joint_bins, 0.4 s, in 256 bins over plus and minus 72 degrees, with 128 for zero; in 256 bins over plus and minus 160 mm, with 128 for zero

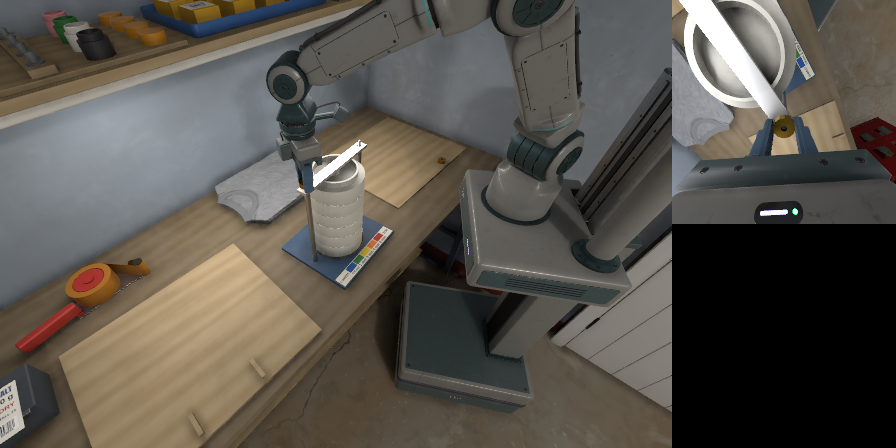R joints -43 31 -36 93 21 63 144, 561 156 303, -1 1 -100, -60 80 1, 29. Torso joints 595. Base. Camera 368 668 736, 17 -67 -73, -98 -21 -3

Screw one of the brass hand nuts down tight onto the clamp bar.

128 128 128 128 128 128 128 90 128 128 128 128
